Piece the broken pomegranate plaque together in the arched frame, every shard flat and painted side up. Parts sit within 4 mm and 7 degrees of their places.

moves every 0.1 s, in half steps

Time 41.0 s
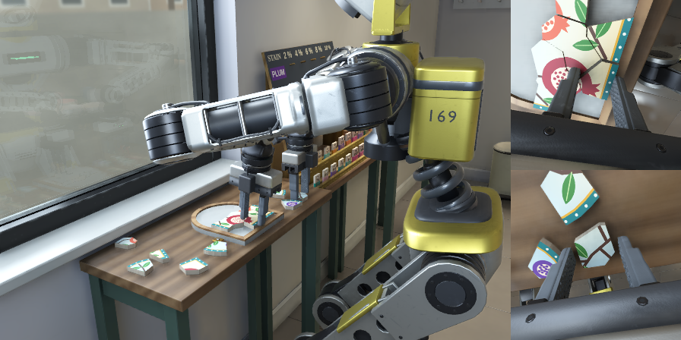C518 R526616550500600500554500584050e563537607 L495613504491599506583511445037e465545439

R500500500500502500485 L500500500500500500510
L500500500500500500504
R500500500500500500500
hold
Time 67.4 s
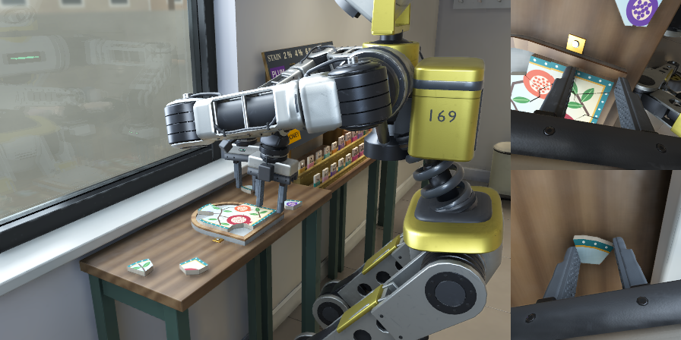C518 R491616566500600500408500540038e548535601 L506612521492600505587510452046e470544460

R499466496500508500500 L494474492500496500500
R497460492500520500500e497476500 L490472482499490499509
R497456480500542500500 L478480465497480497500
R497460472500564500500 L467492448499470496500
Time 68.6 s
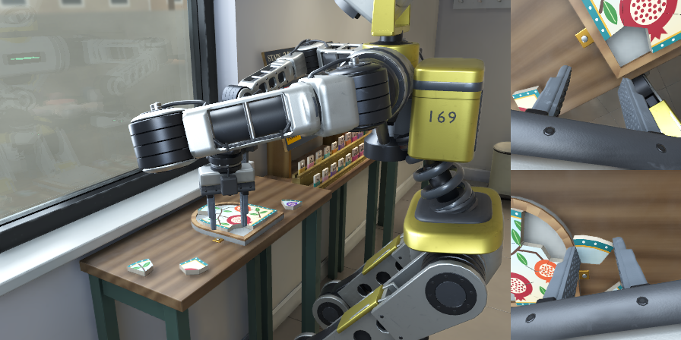C518 R487604545500600500545500589038e537531594 L482607483500600500597500524055e467540413

R492504456500600500500 L448504422500454500500e531488416
R492510456500600500500 L448510422500456500500e534488424
R494514461500590500500 L452516429500460500500e533494437
R495514468500576500500 L459514441499466501500
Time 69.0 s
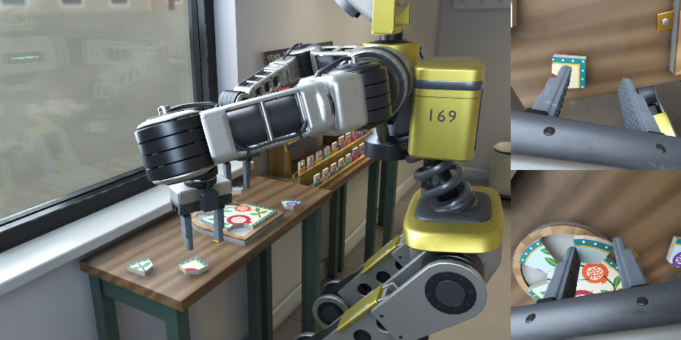C518 R486606536501600500593499537038e531533589 L470609466500600501584500555055e475538395

R497512477500552500500 L474512461499476501500
R497508486500530500500 L485510478500488500500
R499504496500514500500 L493506490500494500500
L497502497
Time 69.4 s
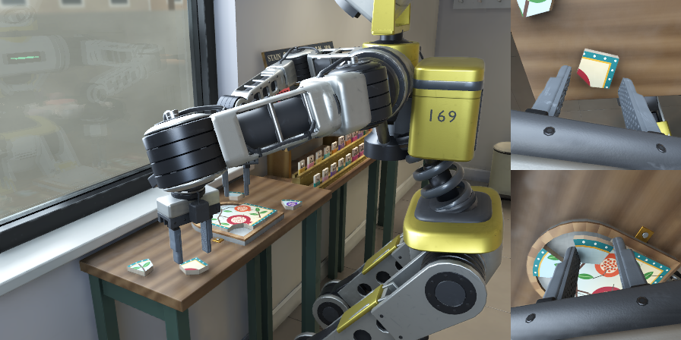C518 R485608532501600500599499511038e529535586 L466611460500600500576500565055e478538391

R500500500
hold
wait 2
R500508500 L500502500
R500514500500502503500 L500506500
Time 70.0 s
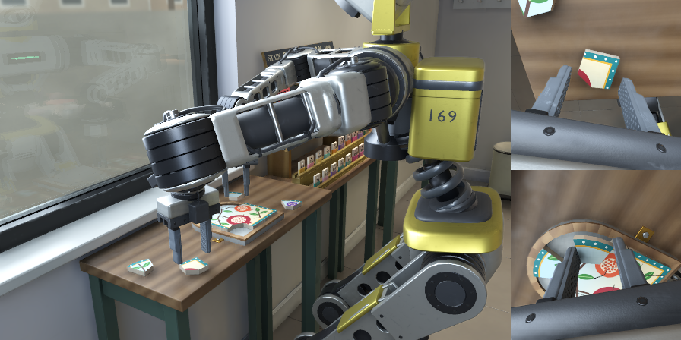C518 R485609532501600500599499511038e529535586 L466611460500600500576500565055e478538391

R500516500 L500510500499500499500
R500512500500500500500 L501510501
R499510496 L501508501
R497506494500500497500 L500508500
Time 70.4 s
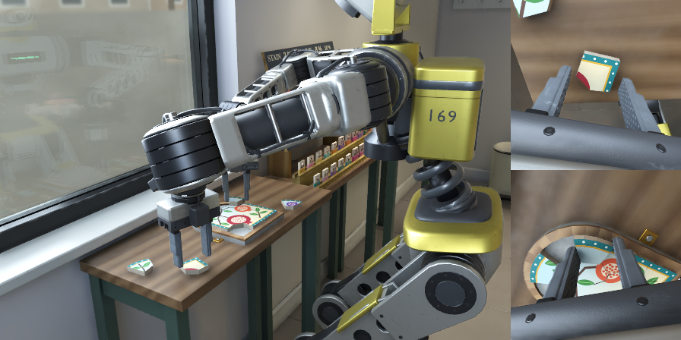C518 R485611532500600500599500510038e529537586 L466613460500600500576500565055e477539391

R497502494501500496500 L500508500
R497500494500500494500 L500508500500502500500
R499504496500500492500 L500510500
R500506500501500490500 L500510500
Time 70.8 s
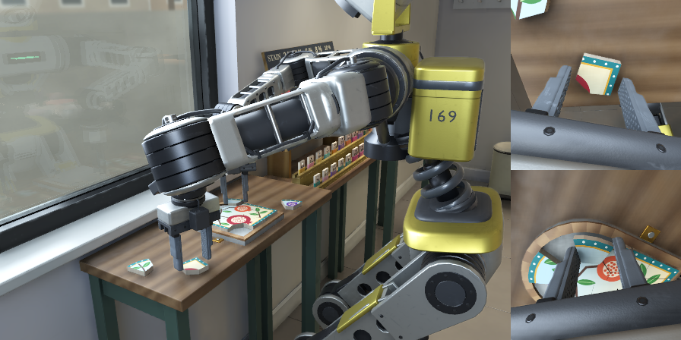C518 R484612531505600500599495510038e527538584 L466615460500600500577500564055e477540392

R501506501501500490500 L500508500
R503504503501500493500
L500502500
hold
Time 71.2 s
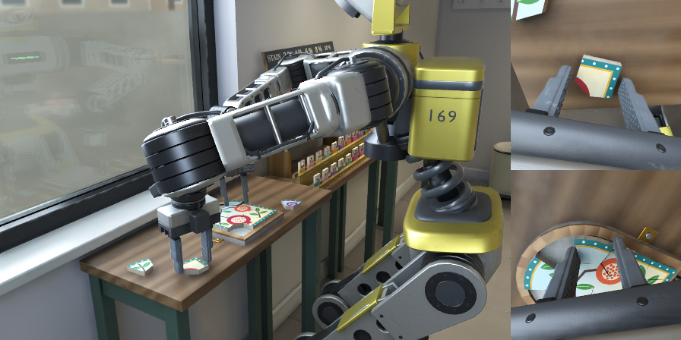C518 R485613531510600501599490510038e526538582 L466616460500600500577500564055e477540392

hold
hold
R500500500500500500510 L500500500500500500485
R500500500499500499505
hold
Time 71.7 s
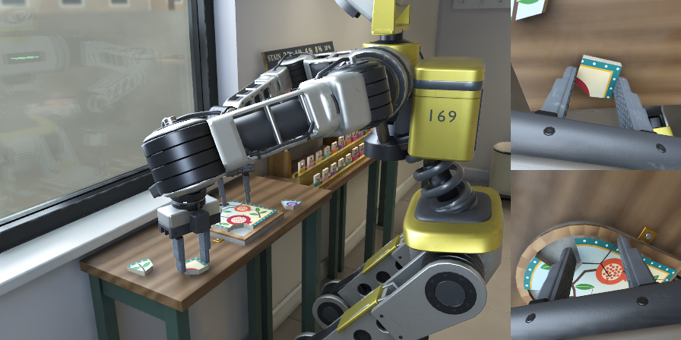C518 R485613531510599501599490510043e526538582 L466616460500600500577500564044e477540392

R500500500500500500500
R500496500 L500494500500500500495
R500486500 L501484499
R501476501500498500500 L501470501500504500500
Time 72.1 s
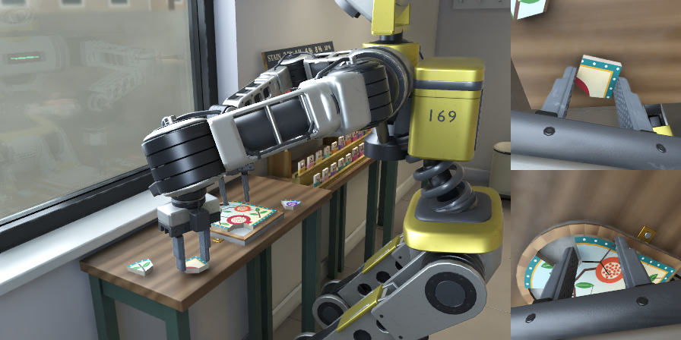C518 R485612531510599501599490510043e526538582 L467615460500600500577500564044e477539392

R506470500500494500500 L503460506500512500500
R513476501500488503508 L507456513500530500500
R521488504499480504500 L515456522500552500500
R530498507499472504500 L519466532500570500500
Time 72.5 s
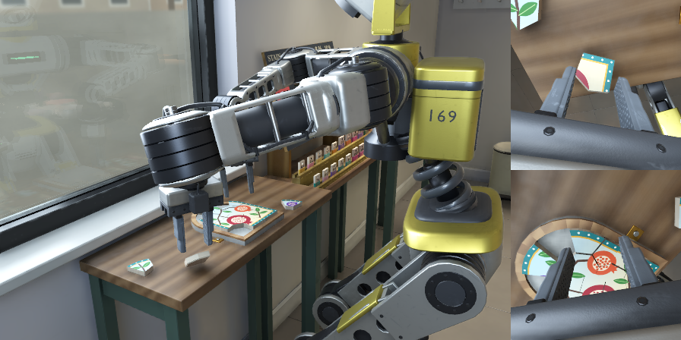C518 R488607532508600501598492519051e528535585 L468606463500600500589500545045e476537392

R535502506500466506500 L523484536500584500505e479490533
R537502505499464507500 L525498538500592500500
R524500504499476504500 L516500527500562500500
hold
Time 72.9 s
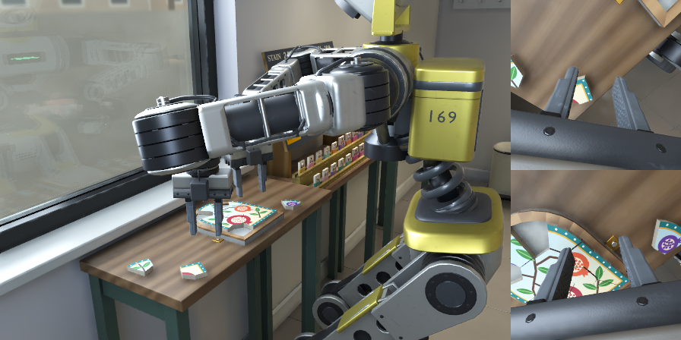C518 R494607533503600502591496541051e532534589 L473604470500600500599500489040e472536399

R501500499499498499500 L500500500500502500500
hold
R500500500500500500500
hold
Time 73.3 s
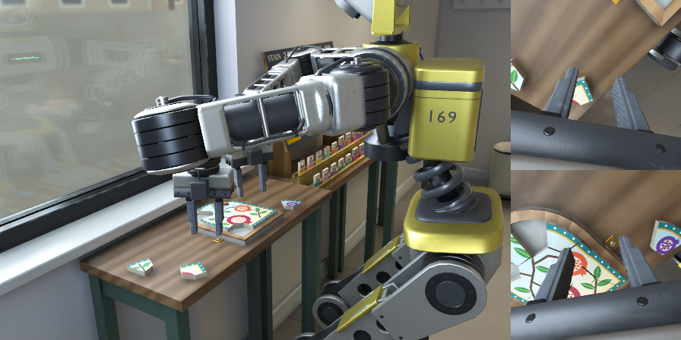C518 R495607533504600502591496542051e532534589 L473604470500600500599500488040e472536399

L500500500500500500515
L500502497500498500500
L497506494500492500500
L493512485500482500500
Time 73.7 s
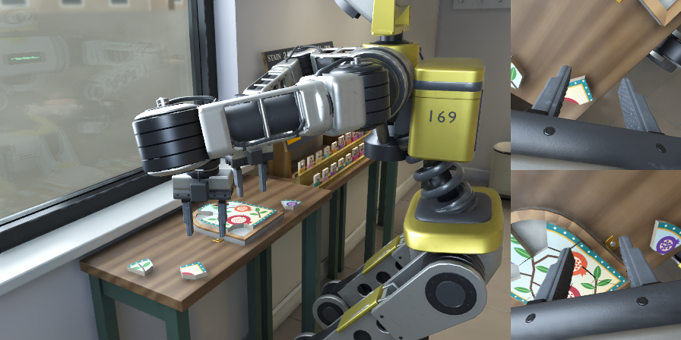C518 R495607533504600502591496542051e532534589 L472605469500600500600500492055e472536399

L488520472500472500500
L485528463500462500500
L481532459500454500500
L481532459500454500500
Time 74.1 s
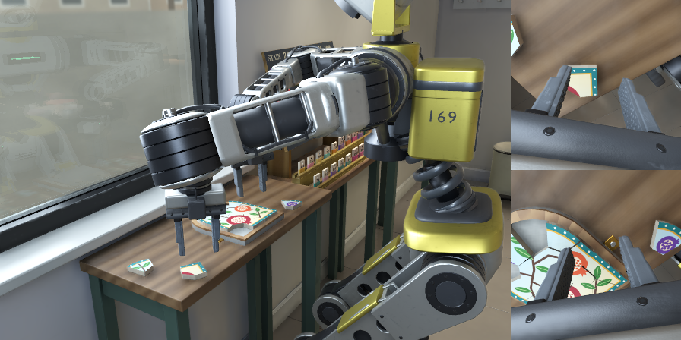C518 R495607533504600502591496542051e532534589 L469611461500600500597500522055e476538393

L485528463500458500500
L488522472500468500500
L491514483500480500500
L497508492500492500500
